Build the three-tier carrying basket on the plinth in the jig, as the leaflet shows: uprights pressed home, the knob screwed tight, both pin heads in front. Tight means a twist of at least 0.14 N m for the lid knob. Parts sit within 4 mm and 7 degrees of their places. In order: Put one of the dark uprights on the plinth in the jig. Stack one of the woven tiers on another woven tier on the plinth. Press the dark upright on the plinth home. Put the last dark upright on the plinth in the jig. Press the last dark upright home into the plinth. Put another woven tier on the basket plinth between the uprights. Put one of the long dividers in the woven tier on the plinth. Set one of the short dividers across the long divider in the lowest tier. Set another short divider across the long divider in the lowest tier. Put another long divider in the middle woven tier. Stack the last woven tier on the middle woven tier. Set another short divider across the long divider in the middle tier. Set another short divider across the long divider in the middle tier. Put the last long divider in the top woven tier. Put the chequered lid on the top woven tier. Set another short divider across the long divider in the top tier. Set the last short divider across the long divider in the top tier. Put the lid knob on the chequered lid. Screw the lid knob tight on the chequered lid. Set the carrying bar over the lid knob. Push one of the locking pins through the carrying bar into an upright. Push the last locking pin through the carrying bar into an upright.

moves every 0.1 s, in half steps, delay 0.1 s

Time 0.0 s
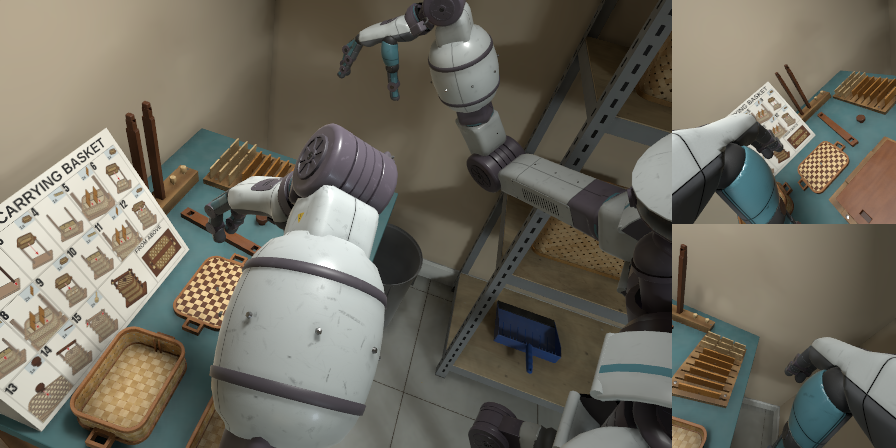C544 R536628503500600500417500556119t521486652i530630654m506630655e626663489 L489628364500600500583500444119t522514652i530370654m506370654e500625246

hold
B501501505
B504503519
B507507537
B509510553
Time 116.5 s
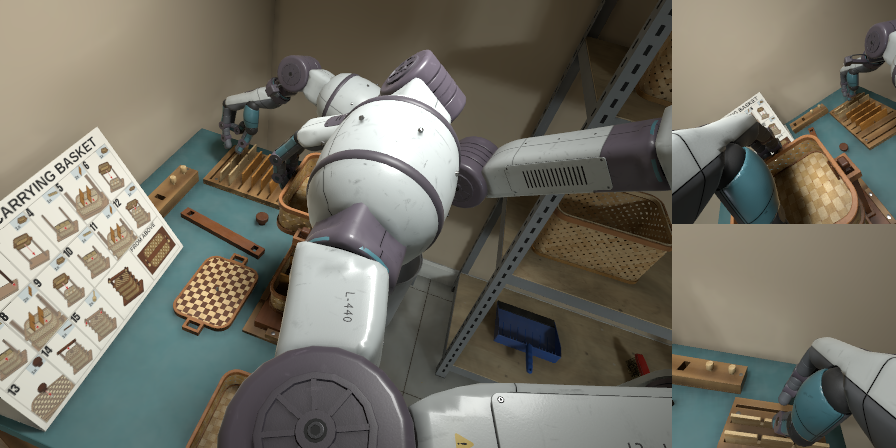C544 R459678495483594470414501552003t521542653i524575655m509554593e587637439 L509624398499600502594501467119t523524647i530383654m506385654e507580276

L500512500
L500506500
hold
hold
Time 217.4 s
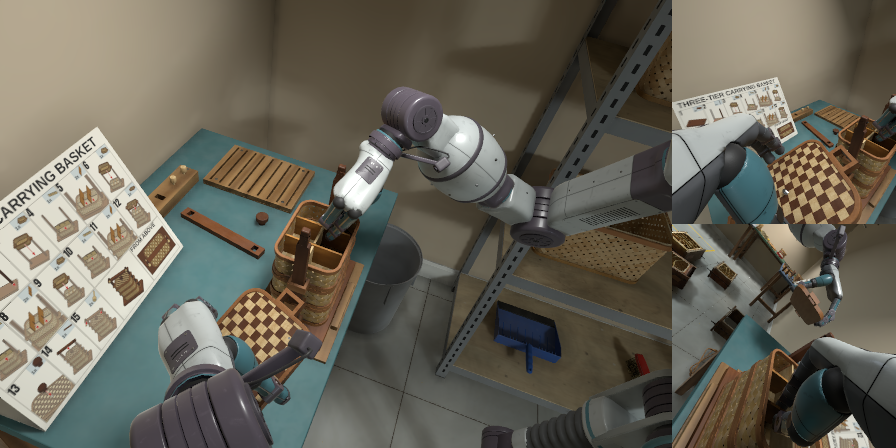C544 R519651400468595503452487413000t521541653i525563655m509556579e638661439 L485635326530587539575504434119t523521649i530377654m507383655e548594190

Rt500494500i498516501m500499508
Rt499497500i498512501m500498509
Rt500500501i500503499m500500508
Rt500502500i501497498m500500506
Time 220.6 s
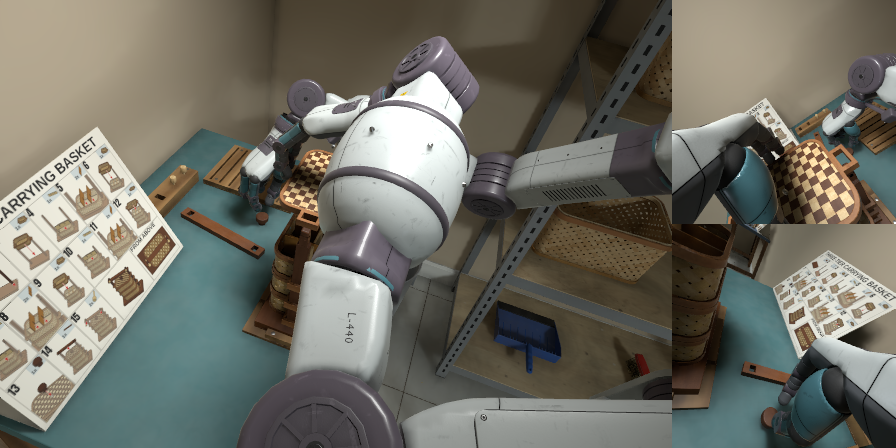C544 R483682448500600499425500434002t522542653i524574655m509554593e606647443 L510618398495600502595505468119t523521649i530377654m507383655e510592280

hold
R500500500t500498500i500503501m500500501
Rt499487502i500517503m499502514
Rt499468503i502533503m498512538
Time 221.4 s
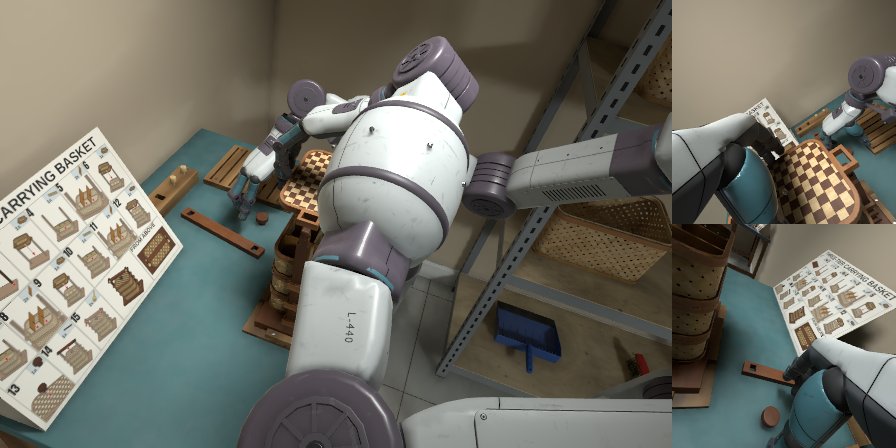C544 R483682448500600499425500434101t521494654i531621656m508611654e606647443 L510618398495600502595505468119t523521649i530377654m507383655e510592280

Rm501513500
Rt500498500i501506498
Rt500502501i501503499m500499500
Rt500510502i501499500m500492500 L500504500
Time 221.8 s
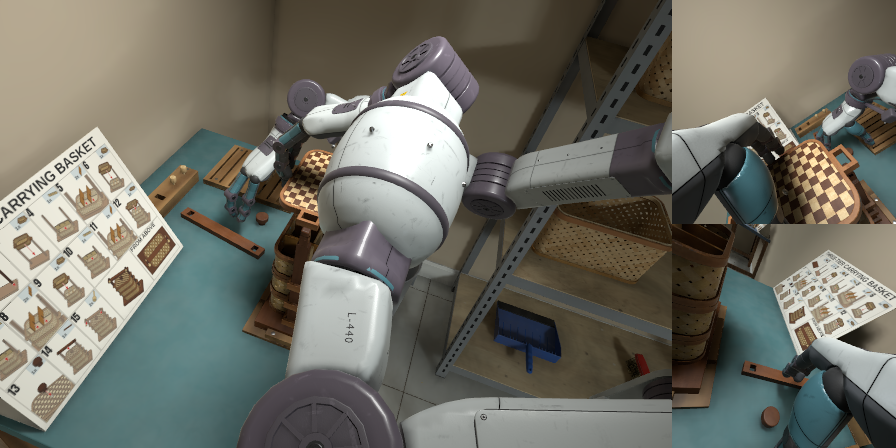C544 R483682448500600499425500434119t522486652i533625655m509629655e606647443 L510618398495600502595505468119t523521649i530377654m507383655e510592280

Rt500514502i501496500m500489500 L500512500500502500500
Rt500514501i500494499m500490500 L500516500
Rt500510500i500497498m500490500 L498514498500502500500
Rt500509500m500489500 L500512498
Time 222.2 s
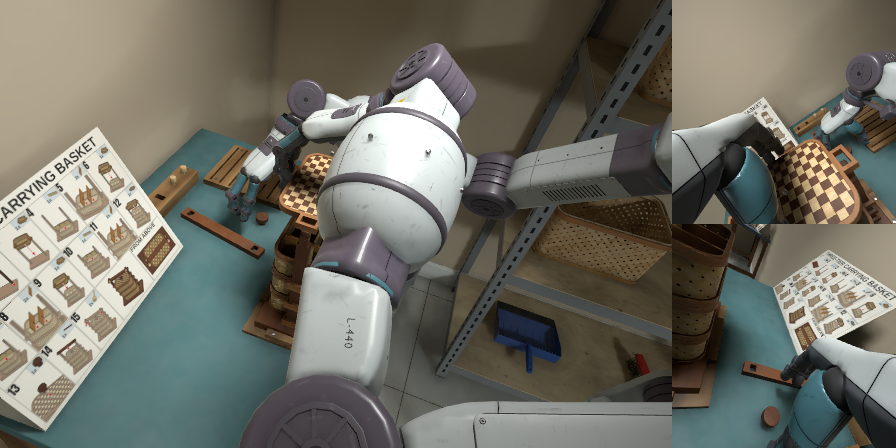C544 R483682448500600499425500434095t522502654i533617657m509617655e606647443 L510621398495600502594505467119t523521649i530377654m507383655e510593279

Rt500509500i500497499m500489500 L500512500
Rt500509500i500493500m500489500 L500514500
Rt500508500i500490500m500489500 L500514500
Rt500508500i500489500m500489500 L500510500
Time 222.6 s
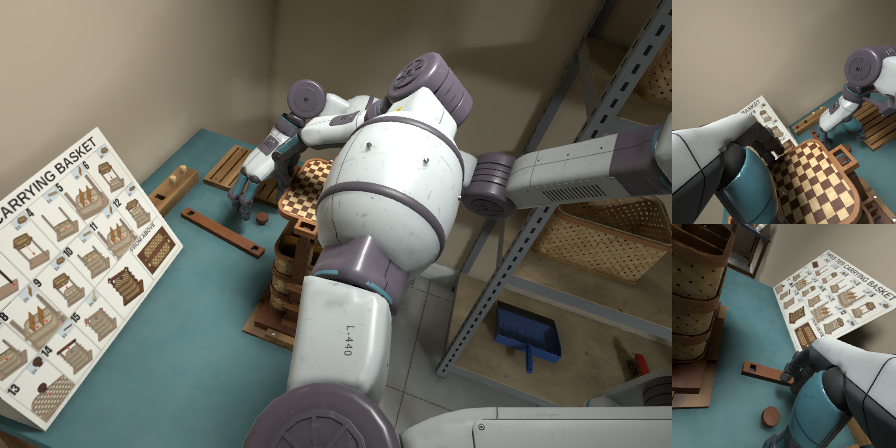C544 R483682448500600499425500434074t522512654i533611655m509603655e606647443 L509623398495600502594505467119t523521649i530377654m507383655e510595278

Rt500508500i500490500m500489500
Rt500508500i500490500m500495500 L500500500
Rt500508500i500490500m500495500
Rt500502500i500489500
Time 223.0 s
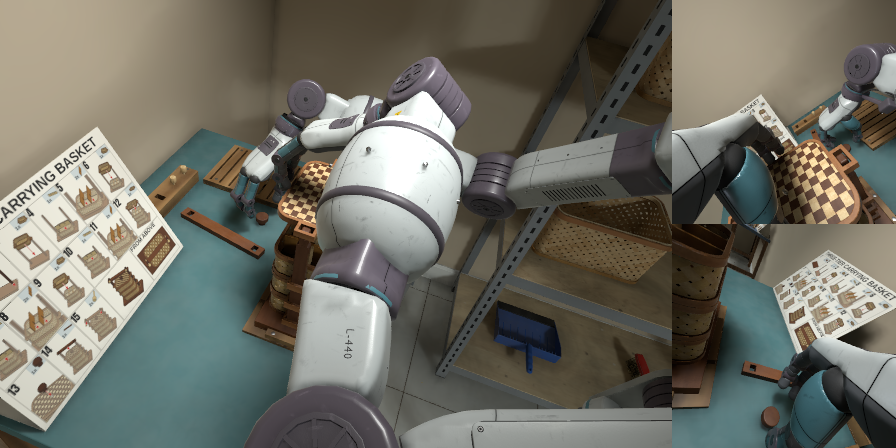C544 R483682448500600499425500434052t522522654i533597655m509592655e606647443 L509624398495600502594505467119t523521649i530377654m507383655e511595278

Rt500503500i500494500m500497500
Rt500501499i500499499
Ri500499500 L500504500
L500512500
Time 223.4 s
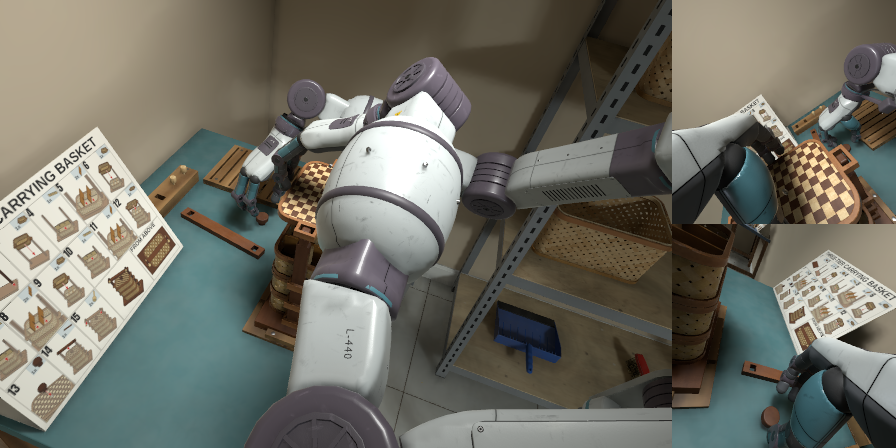C544 R483682448500600499425500434043t522526653i533590654m509588655e606647443 L509624398495600502594505467119t523521649i530377654m507383655e511595278

Rt500504500i500497500m500498500 L500518500
Rt500508499i500496499m500496499 L498522500
Rt499501500i501500500m500501500 L498522500
Ri500501500m500502500 L500522498e501506496
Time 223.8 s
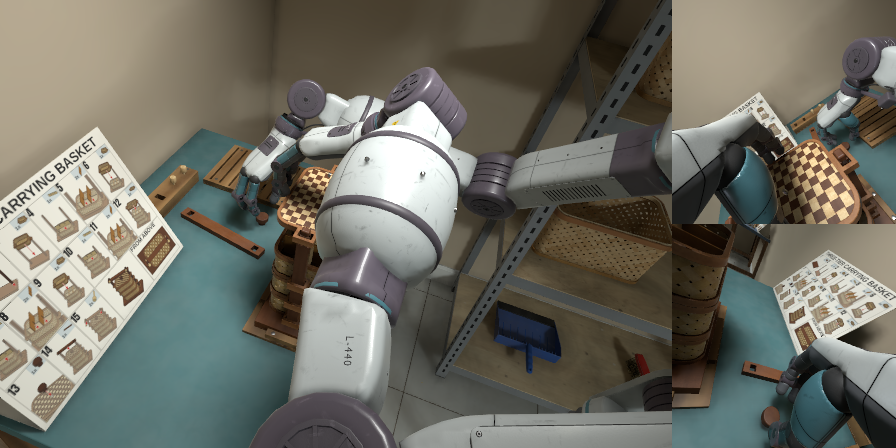C544 R483682448500600499425500434037t522529653i533587654m509586654e606647443 L509628398495600502594505467119t523521649i530377654m507383655e511597278

L500518498e501502496
L500514500
L500508500
hold
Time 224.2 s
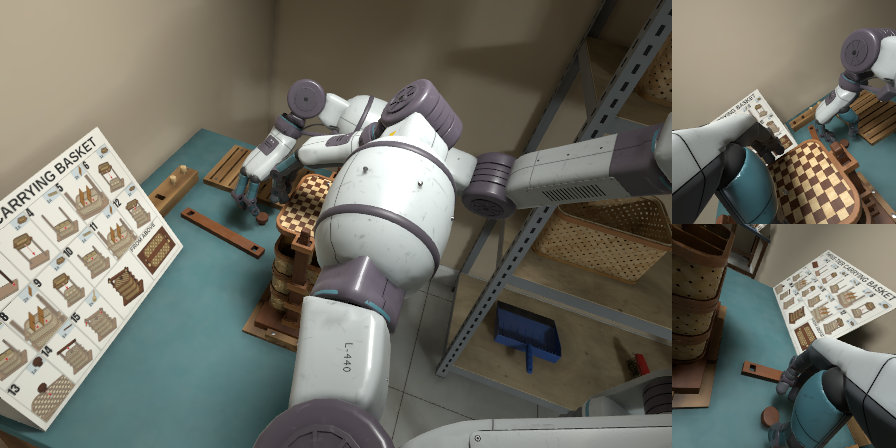C544 R483682448500600499425500434040t521528653i533588654m509588654e606647443 L509632398495600502594505467119t523521649i530377654m507383655e512599277

hold
hold
hold
L500508500
L500518500
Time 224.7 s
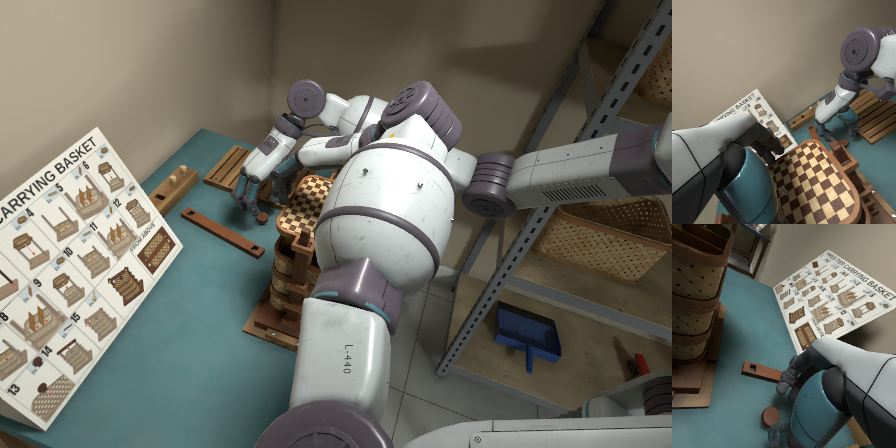C544 R483682448500600499425500434040t521528653i533588654m509588654e606647443 L509632398495600502594505467119t523521649i530377654m507383655e512599277

L500534500
L500544500
L500546500
L500536500e505512495
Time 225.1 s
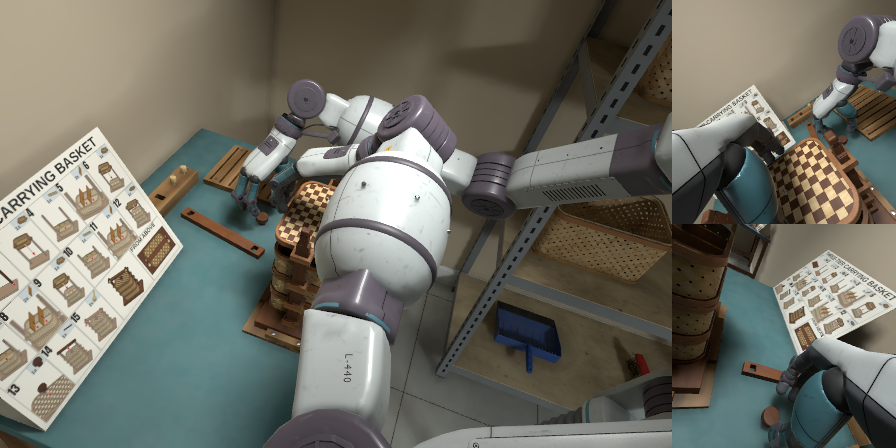C544 R483682448500600499425500434040t521528653i533588654m509588654e606647443 L509639398495600501594505467119t523521649i530377654m507383655e513603276

L500524500
L500516500
L502510500
hold
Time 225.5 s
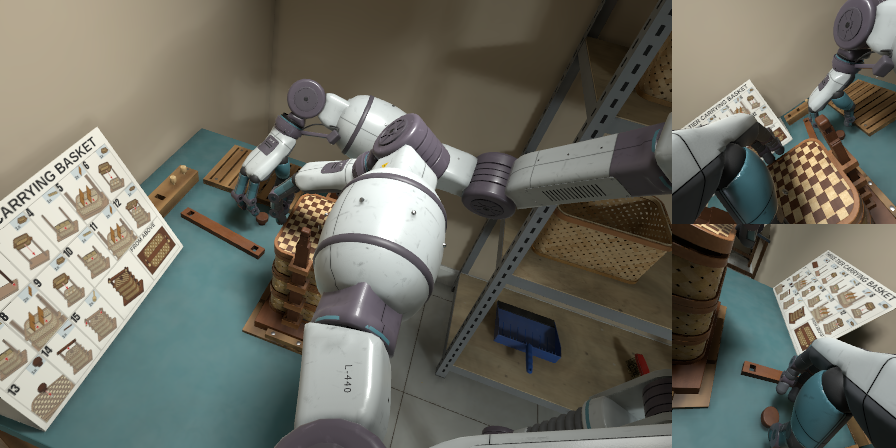C544 R483682448500600499425500434040t521528653i533588654m509588654e606647443 L509645398495600501594505467119t523521649i530377654m507383655e514605275

hold
hold
R498512500
R498524498
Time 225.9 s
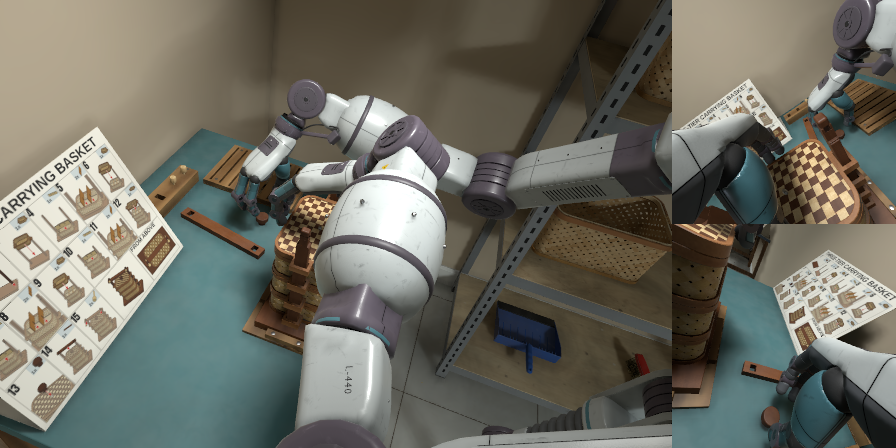C544 R483682448500600499425500434040t521528653i533588654m509588654e606647443 L509645398495600502594505467119t523521649i530377654m507383655e514605275

R500538498
R500542500
R500538500
R500524500
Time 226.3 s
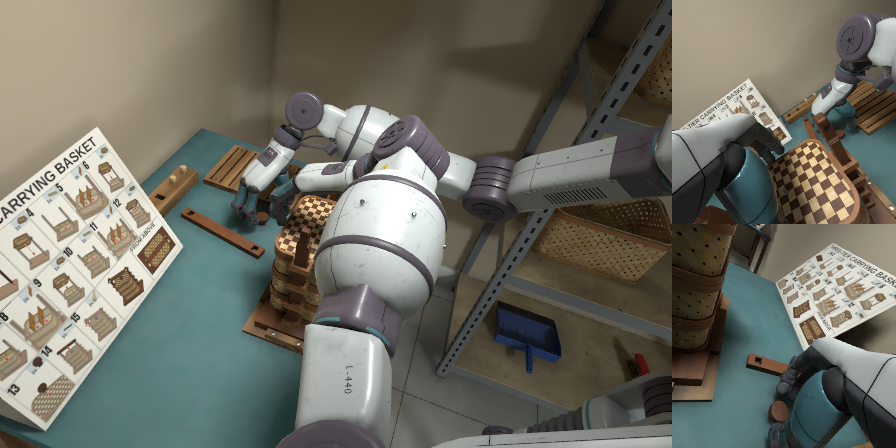C544 R483690448500600499425500434040t521528653i533588654m509588654e606648442 L509645398495600501594505467119t523521649i530377654m507383655e514605275

R500510500
hold
R500500502
hold
Rt500501500i500499500m500498500 Lt499497501i500503500m499500500
Rt500505500i500496500m500495500 Lt500499500i500501500m499500500
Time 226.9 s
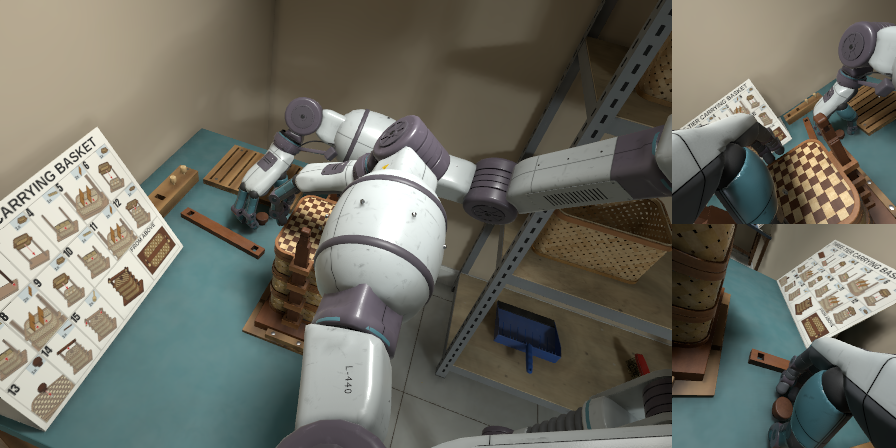C544 R483692448500600499425500434040t521528653i533588654m509588654e607649441 L509645398495600502594505467119t523521649i530377654m507383655e514605275

Rt500508500i500492500m500492500 Lt500501500i500499500m500501500
Rt500511500i500490500m500490500 Lt500501499i500497500m501501500
Rt500501500i500499500m500499500 Lt500501499i500497500m501500500
Rt500502499i500499499m500499499 Lm500499500
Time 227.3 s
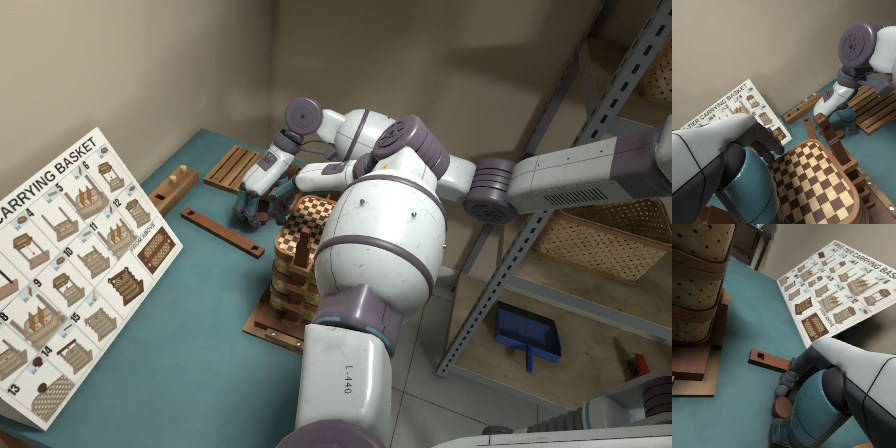C544 R483692448500600499425500434025t521535653i533581655m509580655e607649441 L509645398495600502594505467119t523523648i530377654m506382655e514605275

Rt501506498i500498499m500498498 Lt502505498i500497500m500497500
Rt501511497i499494499m500494498 Lt500504497i500493498m500490500
Rt501510498 Lt499505496i500489495m500485498
Lt496506494i500485492m500482493
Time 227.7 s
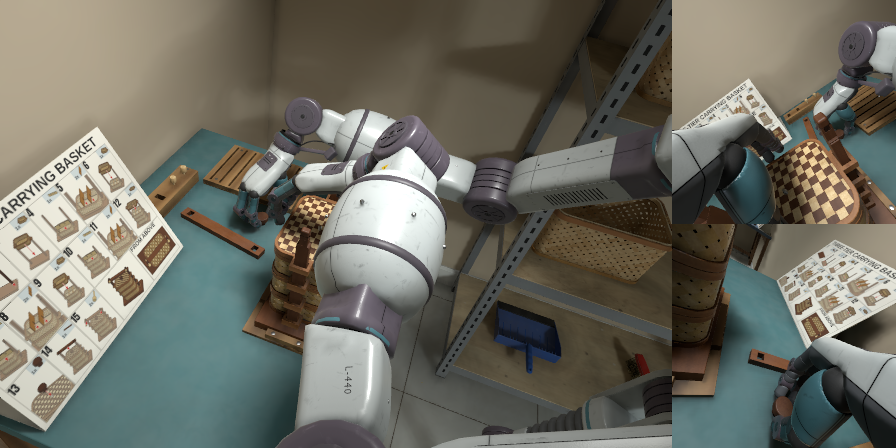C544 R483692448500600499425500434022t521537652i534580654m509579653e607649441 L509645398495600502594505467119t524527646i530371654m506377655e514605275

Lt497505496i500491495m499486493
Rt500505499i500497499m500498499 Lt500501498i500492494
Li500494495
R500490500 L500490500t501497502i500496496
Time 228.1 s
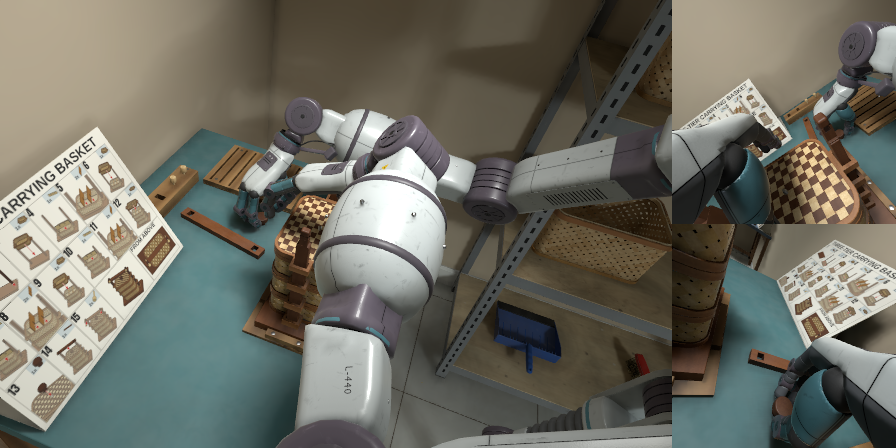C544 R483692448500600499425500434021t521538652i533580654m509578654e607649441 L509645398495600502594505467119t521533641i530362650m506358648e514605275

R500478498 L500478500t500498502
R501460496 L500462500t500497502
R502448490500496500500 L498454498
R502430478500492500500 L492454487503504496500t502497502e489474480
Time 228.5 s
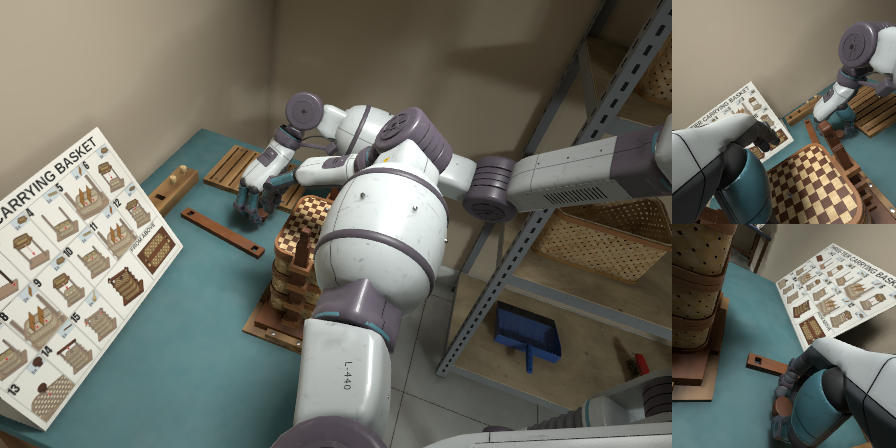C544 R483689448500600499425500434022t521537653i534580654m509579654e607648442 L509642398495600502594505467119t522529643i530358646m506357648e513604276

R499416465500488500500 L484464473505510495500t501498501
R495408459500486500500 L473472453508518489500t499498501
R489402454498486500500t501508498i499495499m500496499 L464476437512524486500
R492404446498488498500t501509498e462480494 L457480428515526484500t499500500
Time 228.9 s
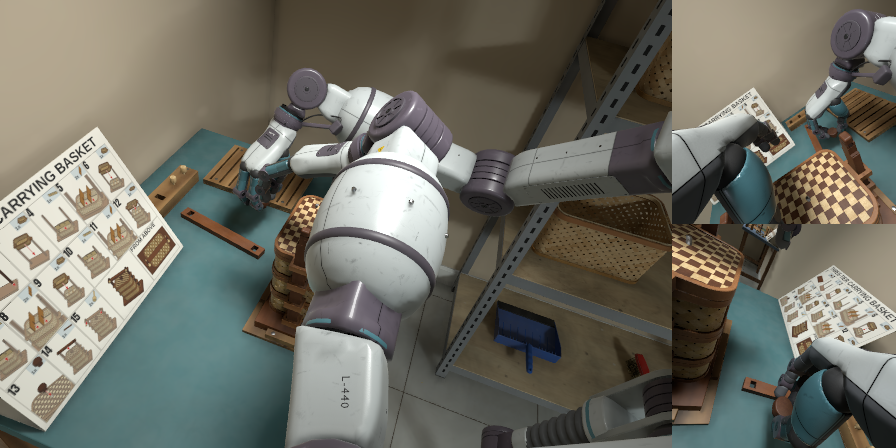C544 R483671441499600500430499428022t521537653i534580654m509579654e604645444 L506633393499600505592502460119t522526645i530358646m506357648e512599267

R503410442500490498500i499494499m500495499 L452484423515528482500
R520420436500490498500 L449486425515530482500e526486379
R535426433498490500500t501510498 L447488425515530482500e528484389
R548436429498492500500 L445492428515528480500e532488404
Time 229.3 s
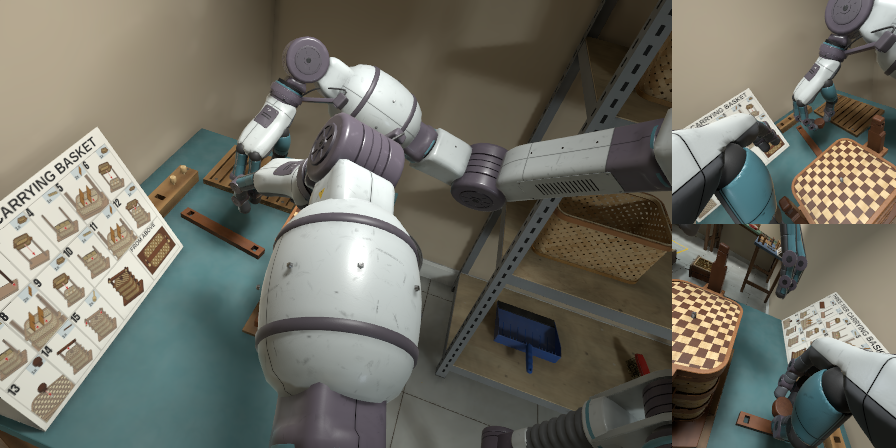C544 R484651429500600500436500423021t521537653i533579655m509578654e598642443 L497629378513598513581497442119t521526645i530358646m506357648e516597241

R556444428498494498500 L440498430517528481500e531496422
R562450427500494498500e520504511 L432502432517530481500
R566460428498494498500e528498527 L425512437517530482500
R563462433498494500500e526496525 L416516444517528482500
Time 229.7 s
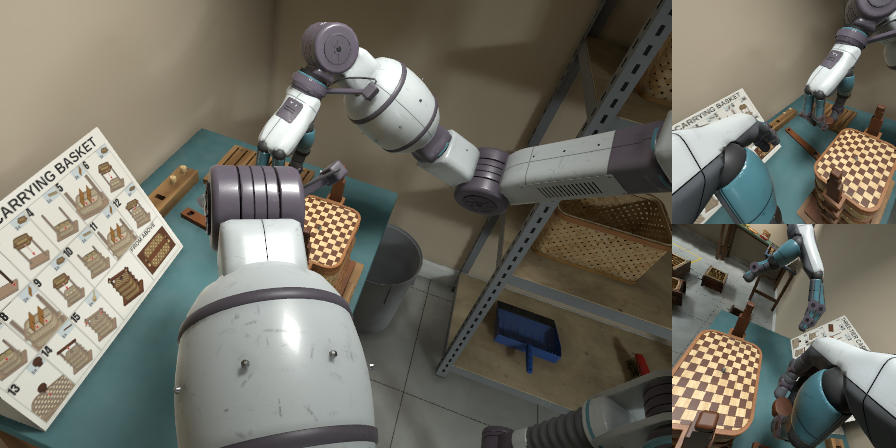C544 R495639414500600500440500420021t521538653i534579655m509578654e601644443 L486628363529594519566495425119t521526645i530358646m505357648e522596225

R561468439498494500500e527488533 L413522449515528482500
R551480447498496498500e524490528 L418522454513526484500
R543492458496496497500 L430518458512524486500
R527512472 L443516464510520489500
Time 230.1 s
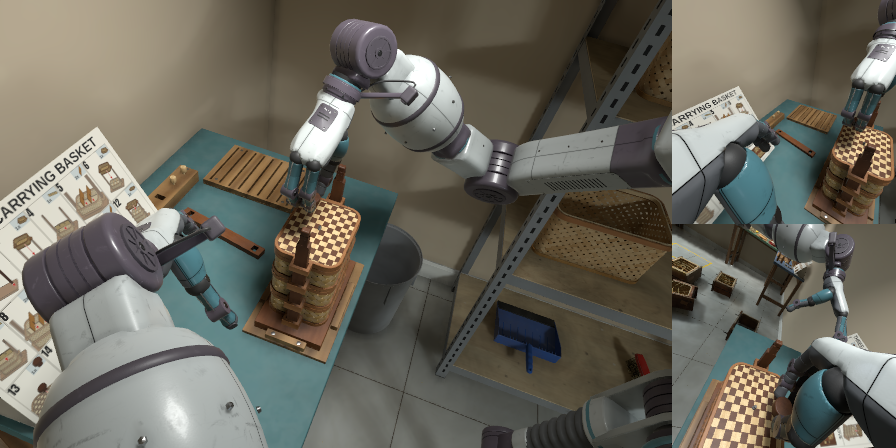C544 R508632401499600501443500418021t521538653i534579655m509578654e607642450 L469631352545587522548497413119t521526645i530358646m505357648e523599226

R514528488 L454514472508514491500
R505530497t501508498i499495499m500496499 L470510483503510494500
R502522500t501506498i500496498m500497499 L482506489501506496500
R500512500i500496499
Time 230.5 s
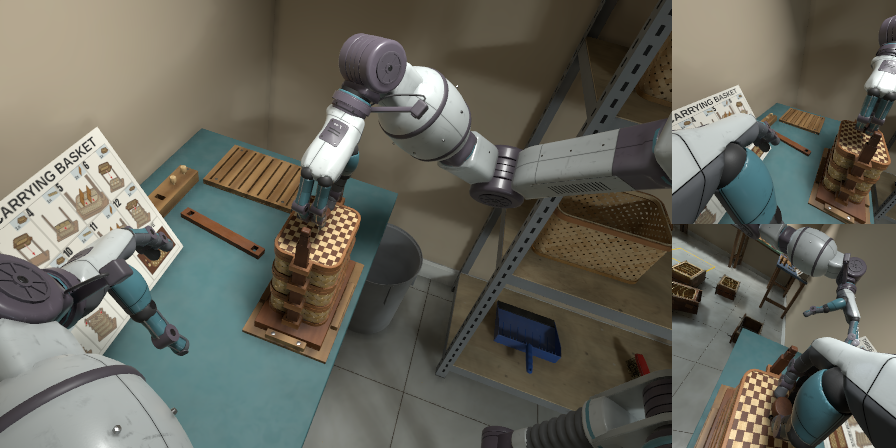C544 R512636397500600499444499417021t521538653i534579655m509578654e611645449 L459634345553582522538500407119t521526645i530358646m505357648e521602233

L498500498500502500500
hold
R500500500
L500502500
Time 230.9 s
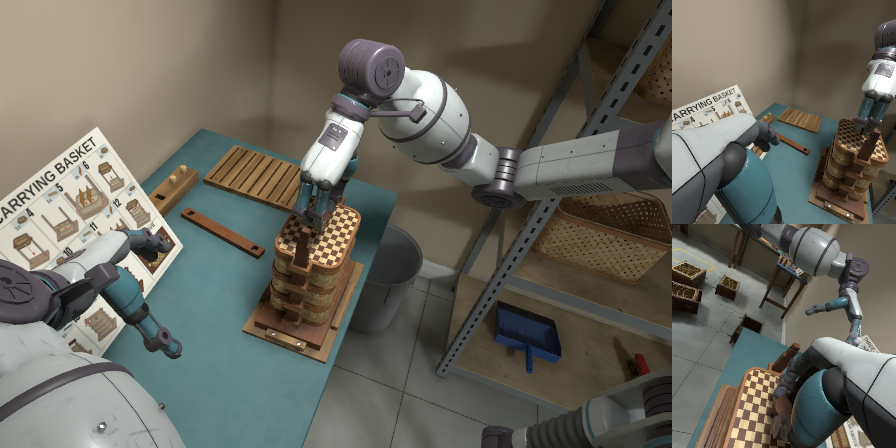C544 R512637397500600499444499417021t521537653i534579655m509578654e611645449 L459634345554581521536500407119t521526645i530358646m505357648e520602235

R500504502
R502508502
R502510500
R500510500502498500500
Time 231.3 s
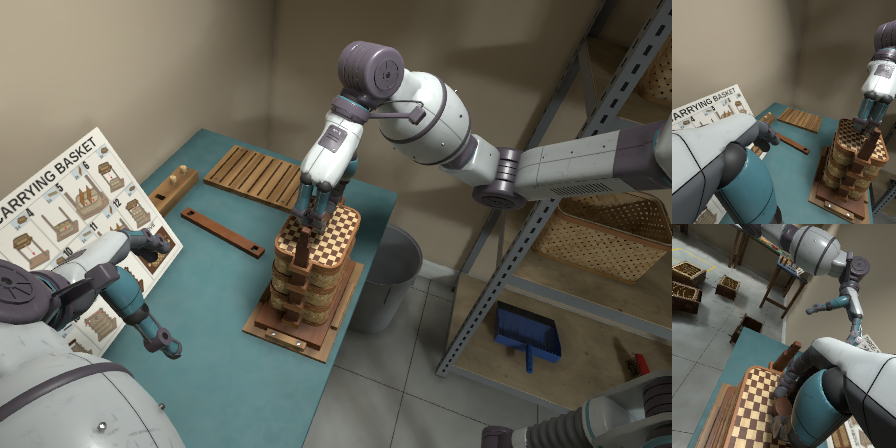C544 R512639397500600499444499417021t521537653i534579655m509578654e612646449 L458634345554581521536500407119t521526645i530358646m505357648e520602235

R498506502502490500500
R498502502500482500500
R500500502500478500500
R502500502500476500500
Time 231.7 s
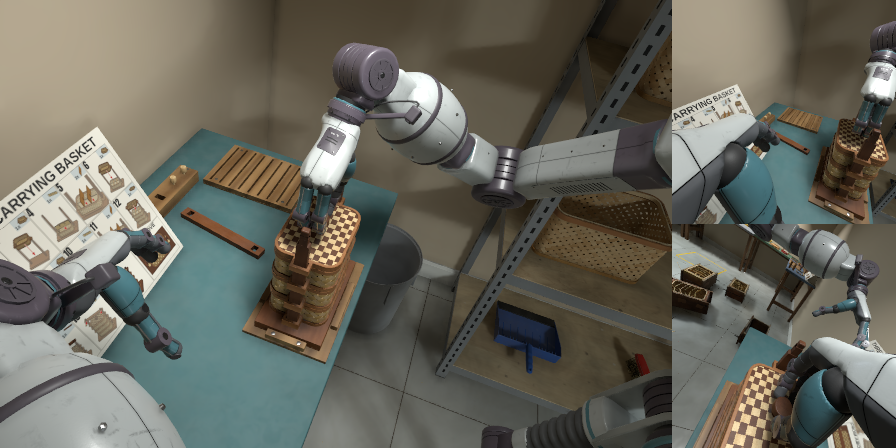C544 R512640397500600500452500412021t521537653i534579655m509578654e611645449 L459634345554581521536500407119t521526645i530358646m505357648e520602235

R502500500500476498500
R502500498500476498500
R501500496500476500500e486480512
R499500496500478500500e488470524
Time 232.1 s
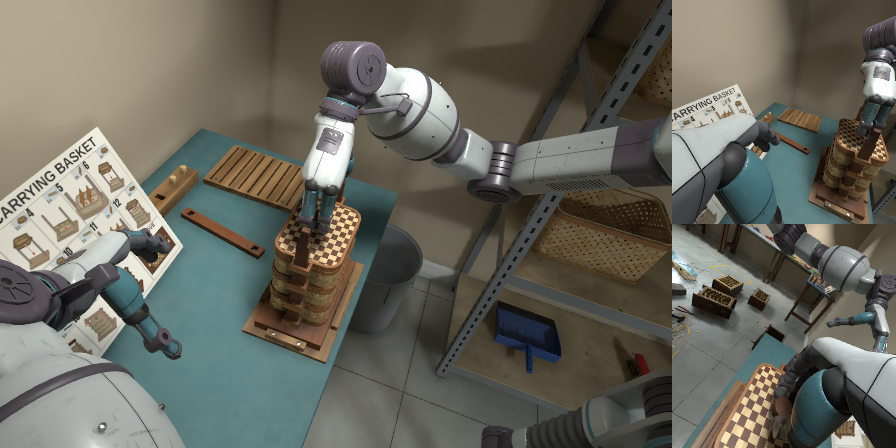C544 R513640397500600500469500405021t521537652i534579655m509578654e608643450 L458634345554581521536500407119t521526645i530358646m505357648e520602235

R496498499500478500500
R496502501500476500500
R496500501498476500500e481474515
R496500501500478498500e485462528
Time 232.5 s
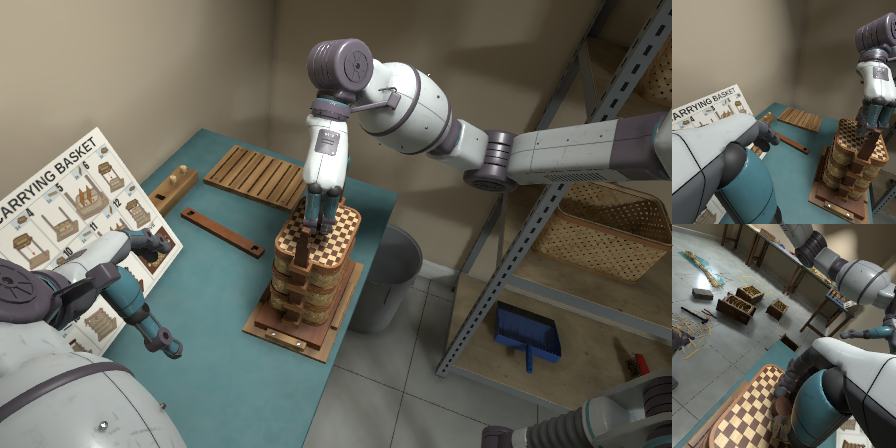C544 R512640397500600500486500401021t522537652i534579655m509578654e605638453 L459635345554581521536500407119t521526645i530358646m505357648e520602235

R499500504500478500500t501507499i499495499
R501500504500478500500t501508499e489472516
R502504500500486500500t501509498i498494498m499496498e495472521
R500504498t501510498
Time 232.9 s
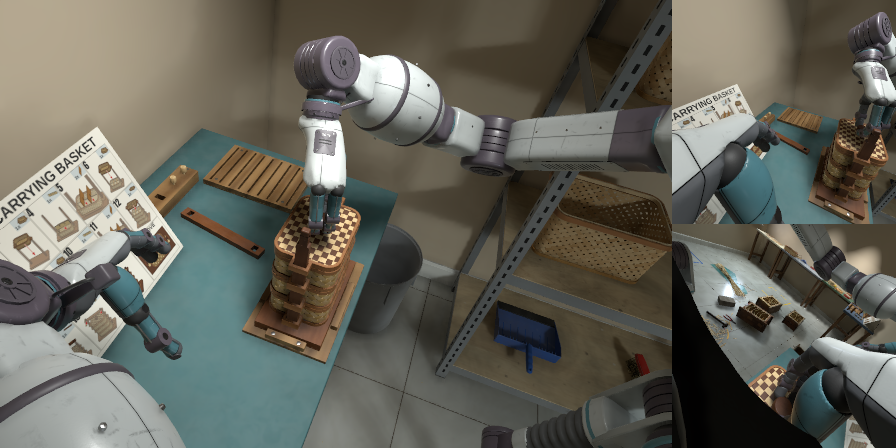C544 R512640397500600500500500400021t522537653i534579655m509578654e602631457 L459635345554581521536500407119t521526645i530358646m505357648e520602235

Ri499494498e503492509
Rm500496499
hold
hold
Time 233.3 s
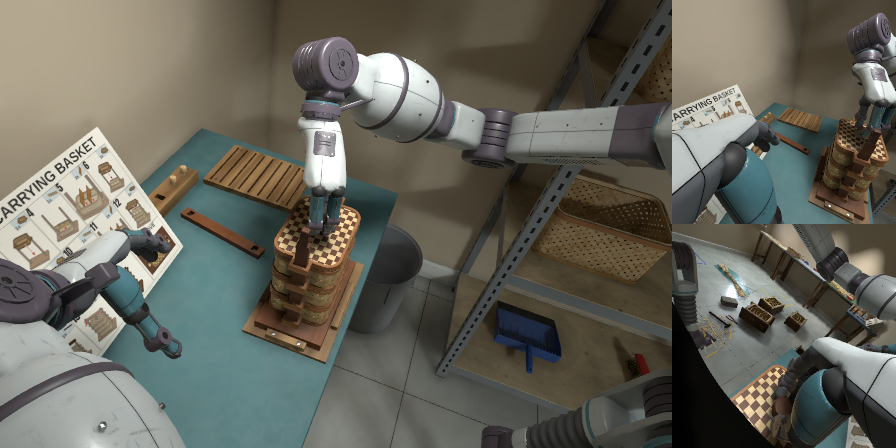C544 R512641397500600500502500400021t522537653i534579654m508577654e602628460 L458634345554581521536500407119t521526645i530358646m505357648e520602235

hold
R500502500
R502504500500508500500
R502504500500540500500
R502504500500572500500
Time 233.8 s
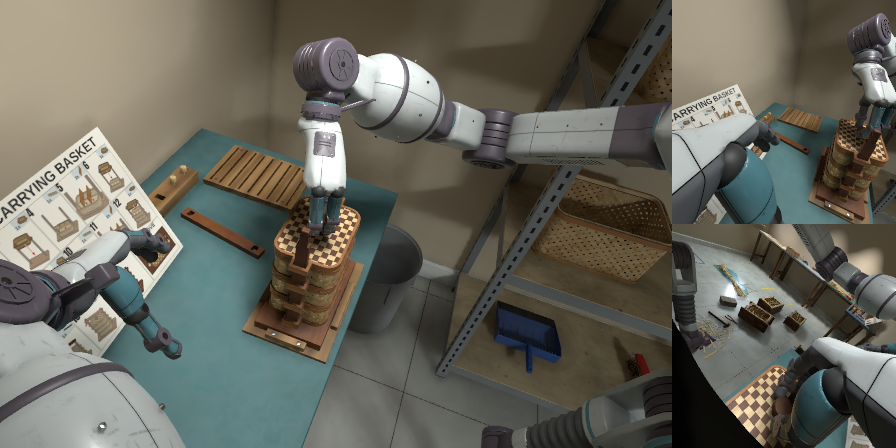C544 R512641397500600500500500400021t522537653i534579654m509577654e603629460 L458634345554581521536500407119t521526645i530358646m505357648e520602235

R504502501500590500500
R504502501500594502500
R504504499500596502500e562530502
R502504498500596502500
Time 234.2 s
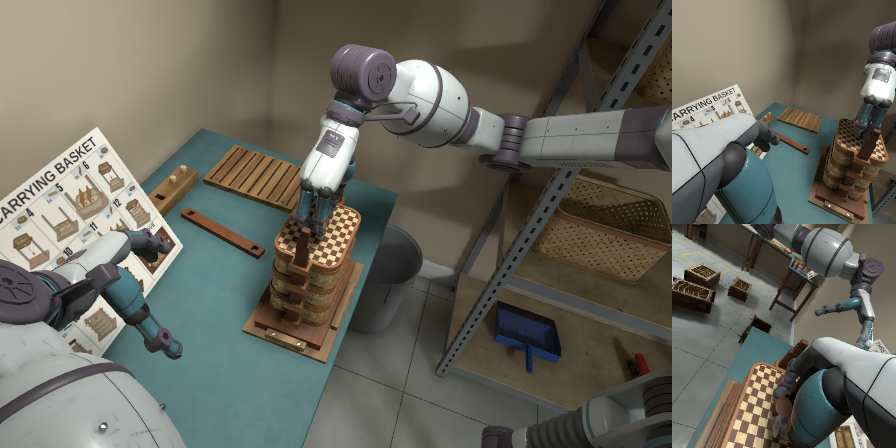C544 R513641397501600500444501417020t521537653i534579654m509577654e615633464 L459634345554581521536500407119t521526645i530358646m505357648e520602235

R502502498500596502500
R503504496500596502500e512542465
R503504496500596502500
R501504496500596502500
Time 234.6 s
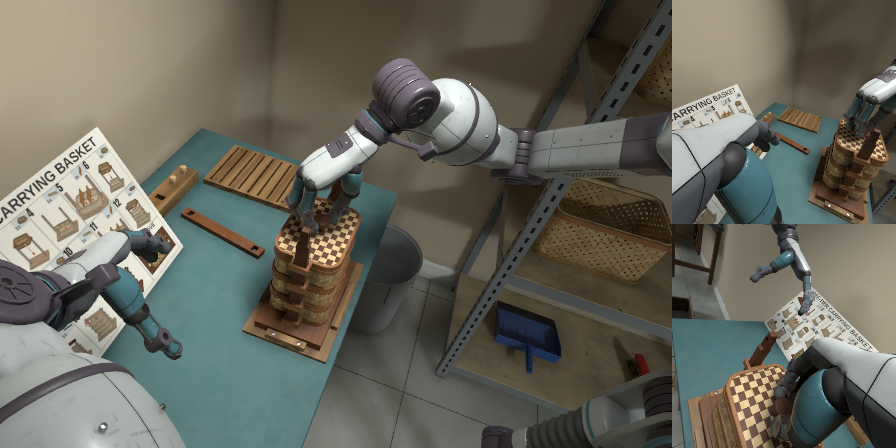C544 R513641397501600499404501473020t521538653i534579654m509577654e622640460 L459634345554581521536500407119t521526645i530358646m505357648e520602235

R501504496502596500500
R501502496502590500500
R501502496502556500500
R501502496502522498500
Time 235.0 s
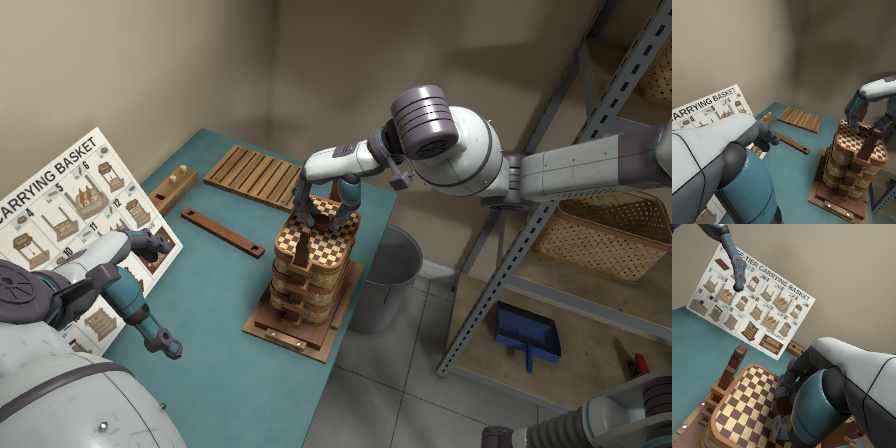C544 R513641397500600498408500540020t521538653i534579654m509578654e614649446 L459634344554581521536500407119t521526645i530358646m505357648e520602235

R500502498502504498500
hold
Rt502507498i499496499m500497499
R500502500t501502500i500498500m500499500
